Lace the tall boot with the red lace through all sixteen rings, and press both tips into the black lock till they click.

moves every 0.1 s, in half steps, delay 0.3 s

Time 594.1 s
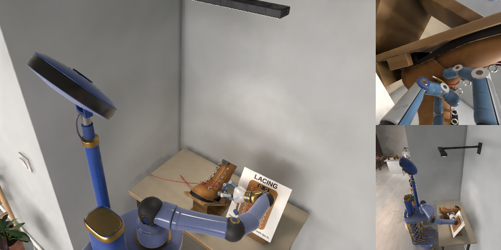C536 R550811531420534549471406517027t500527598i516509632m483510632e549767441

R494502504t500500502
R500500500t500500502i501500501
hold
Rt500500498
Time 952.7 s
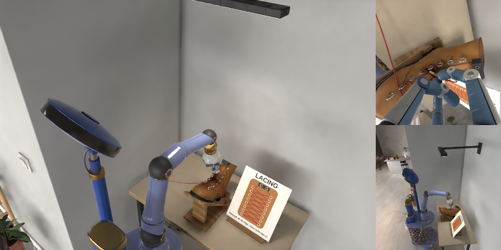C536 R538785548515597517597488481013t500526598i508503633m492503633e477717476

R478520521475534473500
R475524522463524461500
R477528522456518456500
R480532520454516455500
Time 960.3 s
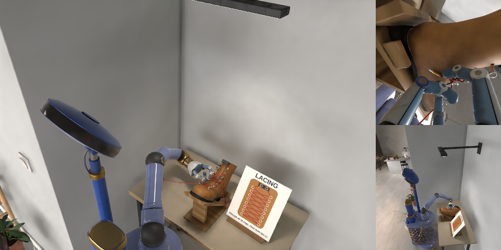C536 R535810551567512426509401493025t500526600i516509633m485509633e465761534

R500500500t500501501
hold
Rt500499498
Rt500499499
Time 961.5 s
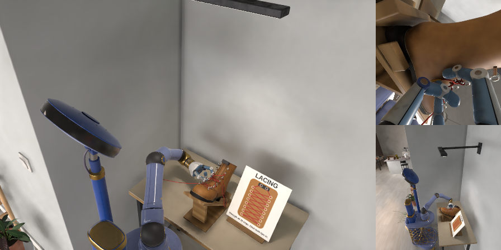C536 R536811551567512426509401493025t500527598i516509633m485509632e465761534

Rt500500498
Rt500499499i498499501m502499501
Rt500499499i497498501m503498501
Rt500500499i497498501m503498501
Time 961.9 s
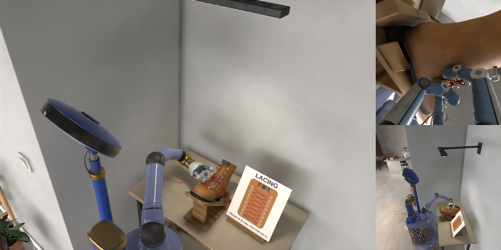C536 R536810551567512426509401493025t500527599i515509633m485509632e465761534

Rt500500499i496498500m503498501
Ri495498499m504498501
Rt500500501i495497499
Rt500501502i495497498m504498501
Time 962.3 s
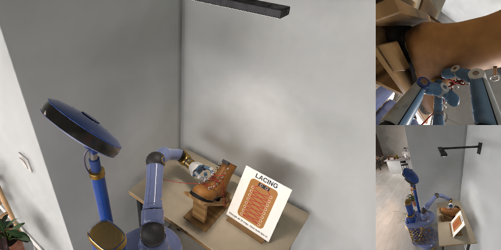C536 R536810551567512426509401493019t500527598i512507634m489506632e465761534

Rt500501502i495497498m504498500
Ri495497497m504499499
Rt500499498i495497497
Rt500499499m503500500
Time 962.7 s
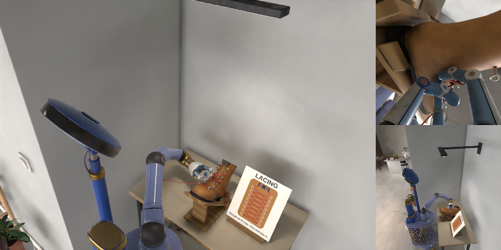C536 R536810551567512426509401493013t500527599i507504632m494503633e465761534

Rt500499499i495498497
Rt500500499i494498497m502500500
Rt500500499
R500498500t500488518i499501501m500501500
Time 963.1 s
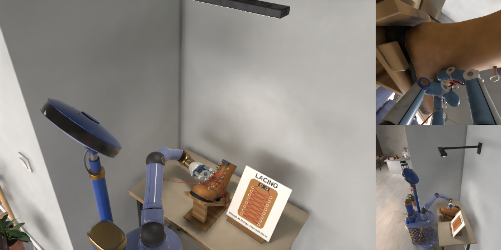C536 R536810551567512426509401493010t500527598i506502632m494502633e465761534

R494498504t500467532i505504501m495504500
R488498508t500457532i510507500m491507500
R485500509i508506500
R487502505t500481509
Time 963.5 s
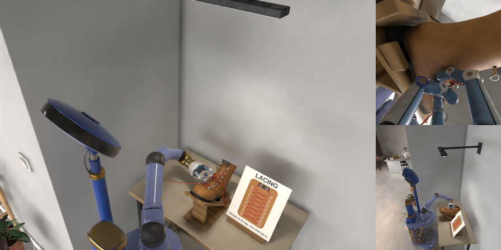C536 R535810551567512426509401493002t500508620i508504633m492504633e465761534

Rt500494502
hold
R500498500
hold
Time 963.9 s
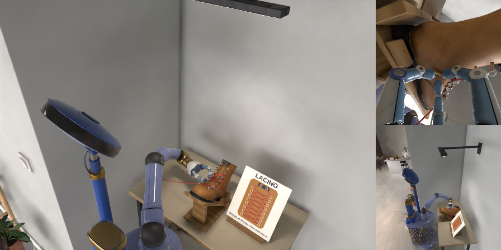C536 R533811552567512427509401493018t500483632i515509633m485509633e464762534

hold
hold
Rt500504503
Rt500504504
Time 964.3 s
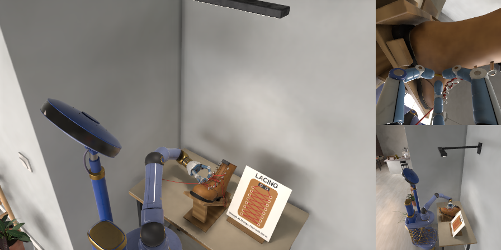C536 R533810552567512426509401493019t500483632i515509633m485509633e464762534

Rt500508498
Rt500510495
Rt500510495
Rt500510495
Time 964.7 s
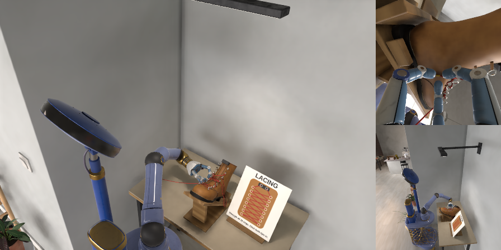C536 R533810552567512426509401493016t500487635i515509633m485509633e464762534

Rt500509494
Rt500509494
Rt500509494
Rt500509493
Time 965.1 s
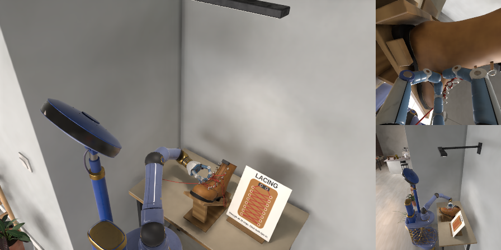C536 R533810552567512426509401493008t500501627i515509633m485509633e464762534

Rt500508493
Rt500508493
Rt500508492
Rt500507492
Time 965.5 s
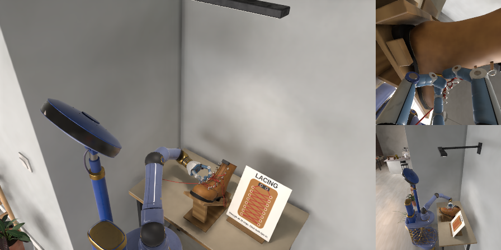C536 R533810552567512426509401493014t500510620i515509633m485509633e464762534

Rt500507492
Rt500506491
R501502498t500506491
R504508491t500506491
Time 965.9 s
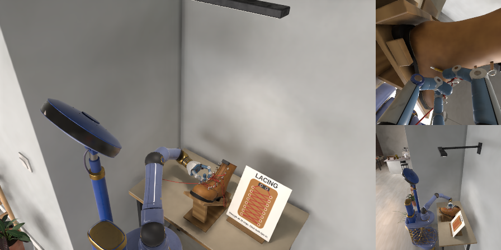C536 R533810552567512426509401493020t500519610i515509633m485509633e464762534

R508512486
R510508487
R509504491
R505502494t500500501
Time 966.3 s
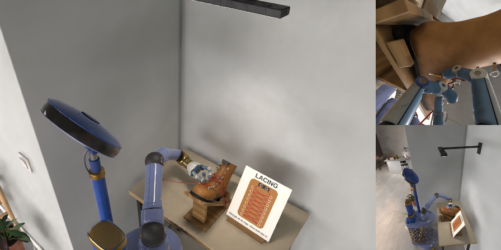C536 R534812551567512426509401493025t500527600i515509633m485509633e464762534

hold
Rt500500501
Rt500500498
Rt500499499
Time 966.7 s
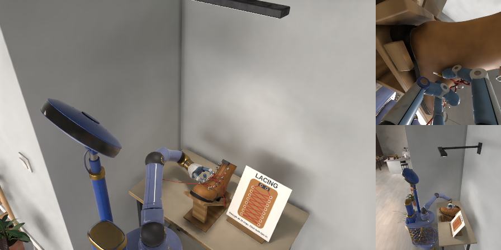C536 R535813550567512426509401493025t500527600i515509633m485509633e464761534

Rt500499499
R501500498t500500499
R502500496
hold
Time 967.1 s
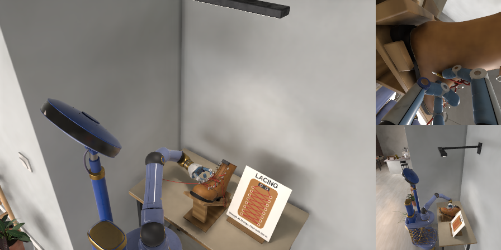C536 R535813550567512426509401493025t500527599i515509633m485509633e464761534

R503500497t500500501
R503500497
R500500500t500501502i501500500
hold
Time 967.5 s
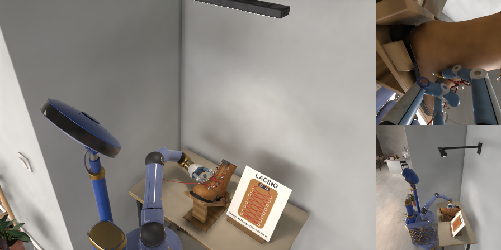C536 R535813549567512426509401493025t500527598i514509633m485509633e464761534

Rt500500498
Rt500499499
hold
Rt500499499
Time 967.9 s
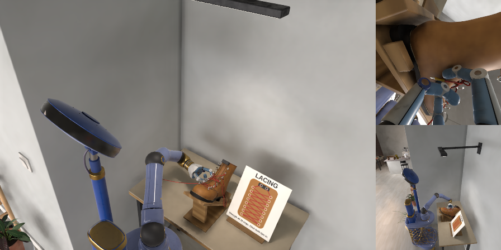C536 R535813549567512426509401493026t500528600i515509633m485509633e464761534

Rt500500499
hold
R503498499t500501501
R503498497
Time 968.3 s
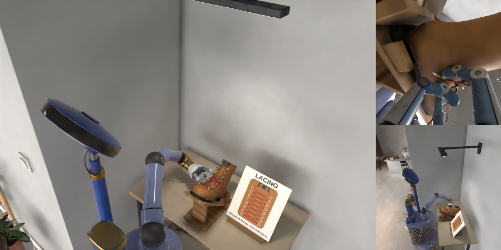C536 R535813549567512426509401493025t500527598i515509633m485509633e464761534

Rt500501502
R504500495
Rt500499498
R500500500t500499499
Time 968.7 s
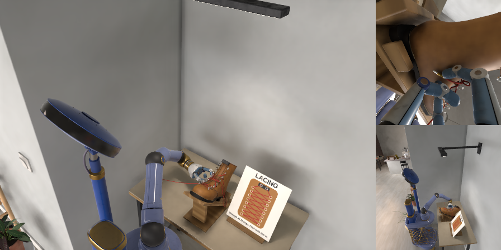C536 R535812549567512426509401493026t500528599i515509632m485508632e464761534

hold
Rt500499499
Rt500500499
Rt500501500
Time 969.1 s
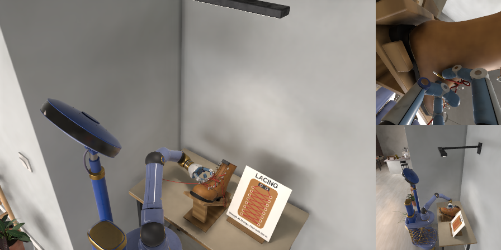C536 R535813549567512426509401493025t500527598i515509632m485509632e464761534

Rt500501501
Rt500500502
Rt500500502
hold
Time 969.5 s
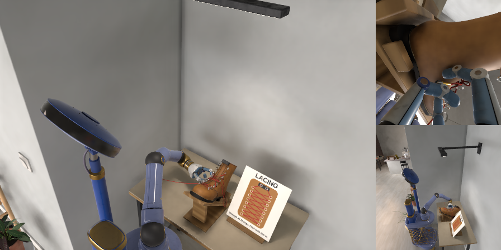C536 R535813549567512426509401493026t500528598i515509632m485509632e464761534

hold
hold
hold
hold
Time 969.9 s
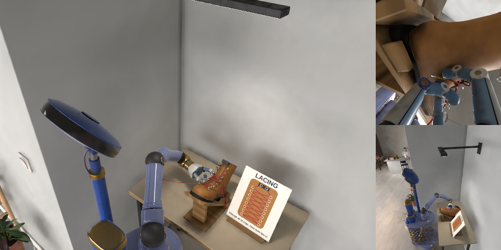C536 R535813549567512426509401493026t500527600i515509632m485509632e464761534

hold
hold
hold
hold
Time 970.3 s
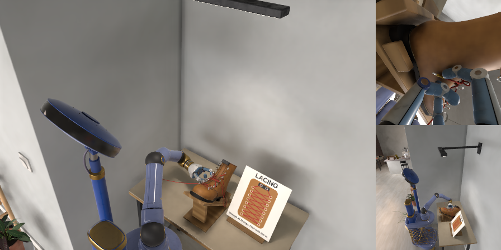C536 R535813549567512426509401493026t500528600i515509632m485509632e464761534

Ri497498501m504498501
hold
Rt500499499m503498501
Ri498499500
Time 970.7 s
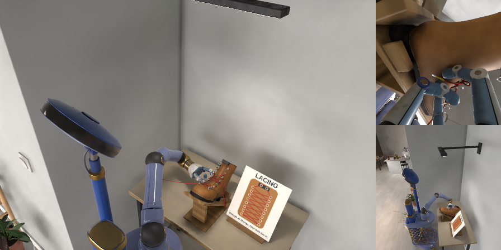C536 R535813549567512426509401493024t500527600i514508633m486508633e464761534

hold
Rt500500498i499499500
Rt500500499
hold
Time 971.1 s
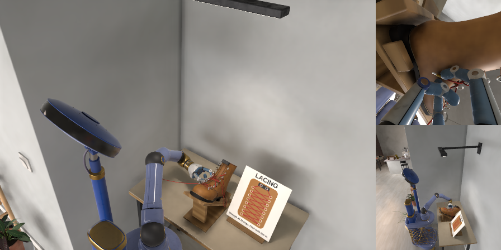C536 R535813549567512426509401493020t500527599i512507633m488506633e464761534

Ri499500501
Rt500501501i498499500
Rt500501502
Ri499499500
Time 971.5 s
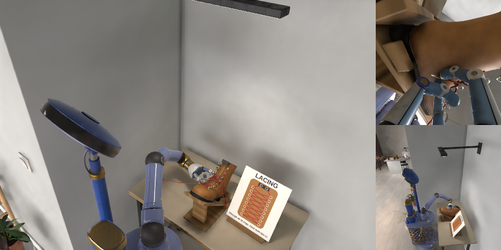C536 R535813549567512426509401493019t500527598i511506633m488506633e464761534

Rt500499498
Rt500499499i496498501m504498501
Rt500499499i494497495
Rt500500499m503499501
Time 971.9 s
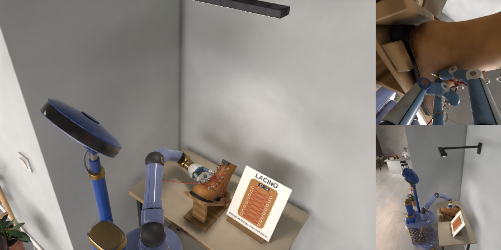C536 R535813549567512426509401493018t500528599i510505633m488506633e464761534

Rt500500499i496498495
hold
Rt500500501
Rt500501502
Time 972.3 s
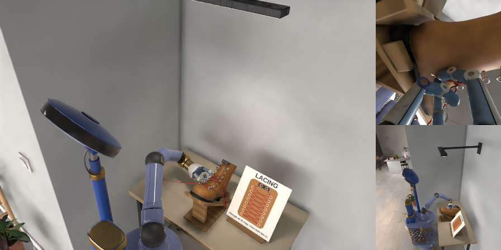C536 R535813549567512426509401493014t500527597i508503632m491504633e464761534

hold
hold
Rt500499499
hold
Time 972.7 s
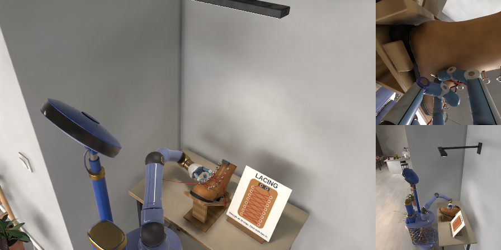C536 R535812549567512426509401493014t500527599i508503632m491504633e464761534

hold
R500498500
R497498503
R495496506
R494496508t500501500
R492494507t500501501
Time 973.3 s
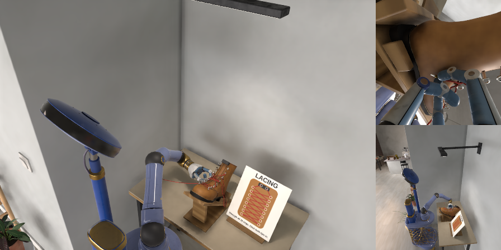C536 R535812549567512426509401493014t500527598i508503632m491504633e464761534

R493492506t500501502m503500499
R496494505
R499498502t500499499i496499497
Rt500499499
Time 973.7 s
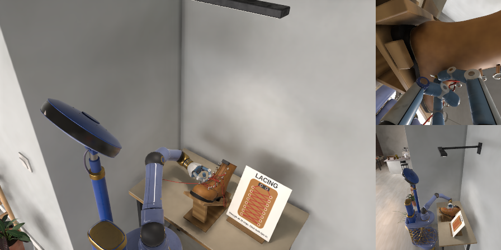C536 R534811551567512426509401493015t500527599i507503631m490505634e464761534

hold
R501500498
R506506492
R512510488
R509508489
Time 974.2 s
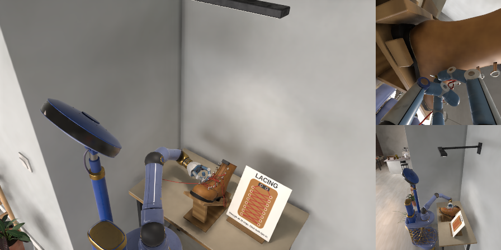C536 R533811551567512426509401493014t500527599i508503631m490505634e463761534

hold
hold
hold
Rt500501500i498500498m501500499
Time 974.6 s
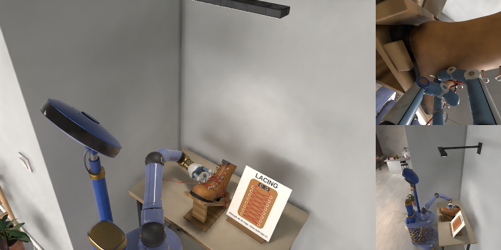C536 R535813549567512426509401493014t500527599i508503631m490504634e464761534

Rt500501500i499500500m501500500
Rt500499500i501500500m499501500
Rt500497501i502501500m498501500
R499498502i502501500m497502500
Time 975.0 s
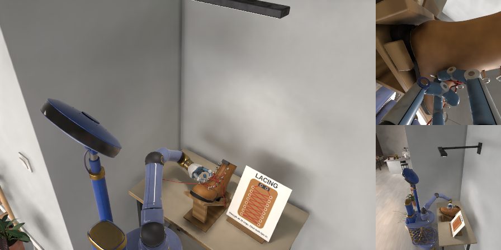C536 R535813549567512426509401493015t500527599i508503631m490504634e464761534

R498498505t500495504i503502500m497502500
R495500506t500479519i507505500m494504499
R493500506t500469526i509506501m493505499
R493498506t500472522i506505501m496503499
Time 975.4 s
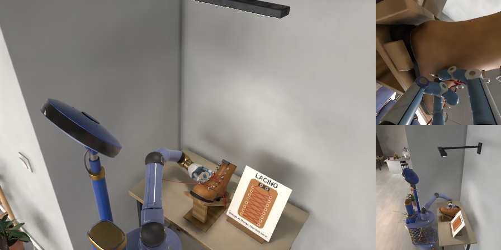C536 R535812550567512426509401493016t500524600i510504632m488506634e464761534

R495498506t500478514i502502501m500501500
R495498506t500486508i499500500
R495498506t500491505i498499500m502499500
R496500505t500495503
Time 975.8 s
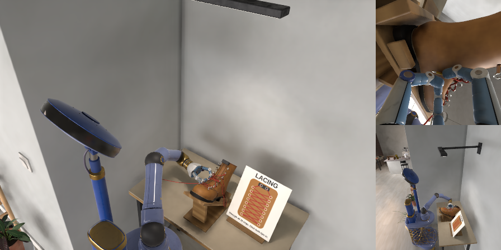C536 R533812551567512426509401493015t500492627i517510632m483510633e463762535

hold
hold
hold
hold
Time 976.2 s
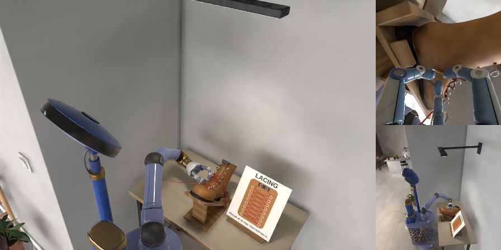C536 R533812552567512426509401493019t500483632i515509632m484509633e463763535

Rt500500501
Rt500504504
Rt500506502
Rt500510495
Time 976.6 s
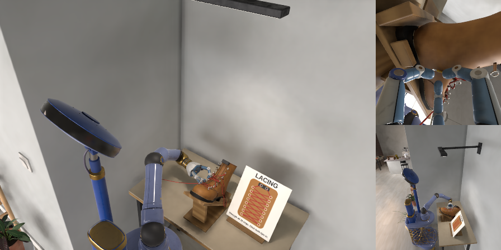C536 R533812552567512426509401493019t500483632i515509632m485509633e463763535

Rt500510495
Rt500510495
Rt500510494
Rt500509494
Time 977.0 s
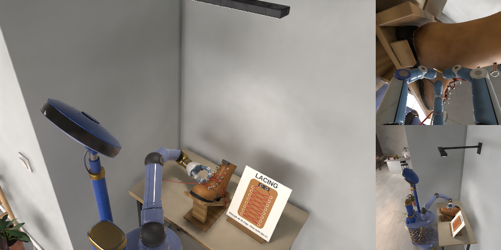C536 R533812552567512426509401493014t500491632i515509632m485509633e463763535

Rt500509494
Rt500509493
Rt500508493
Rt500508493
